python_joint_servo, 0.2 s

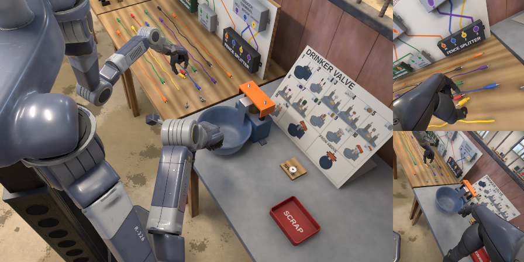R joints 56 53 -96 127 42 -73 23, 362 -62 233, 0 0 -100, 71 70 0, 96, tips 15 -12 123, 24 105 124, 6 106 125, -10 40 66, -22 39 60. L joints 82 15 -39 81 25 -59 -13, 414 503 58, 7 -12 -99, -85 -53 1, 22, tips 15 -22 124, 15 -75 126, 6 -43 74, -10 -40 66, -21 -39 60. Torso joints 719. Base. Camera 225 -578 978, 15 61 -78, 97 -24 -1
right.servo_j([0.982, 0.927, -1.676, 2.221, 0.731, -1.271, 0.402])
right.gripper.move(0.096)
right.move_thumb(0.015, -0.012, 0.123)
right.move_index(0.024, 0.105, 0.124)
right.move_middle(0.006, 0.106, 0.125)
right.move_ring(-0.010, 0.040, 0.066)
right.move_little(-0.022, 0.039, 0.060)
left.servo_j([1.439, 0.267, -0.686, 1.420, 0.433, -1.024, -0.222])
left.gripper.move(0.022)
left.move_thumb(0.015, -0.022, 0.124)
left.move_index(0.015, -0.075, 0.126)
left.move_middle(0.006, -0.043, 0.074)
left.move_ring(-0.010, -0.040, 0.066)
left.move_little(-0.021, -0.039, 0.060)
torso.move(0.719)
base.move(0.000, 0.000, 0.000)

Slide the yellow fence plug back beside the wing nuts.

right.move_index(0.023, 0.106, 0.124)
right.move_little(-0.021, 0.039, 0.060)
left.servo_j([1.434, 0.258, -0.682, 1.374, 0.440, -0.975, -0.245])
left.gripper.move(0.018)
left.move_thumb(0.015, -0.025, 0.124)
left.move_index(0.015, -0.069, 0.126)
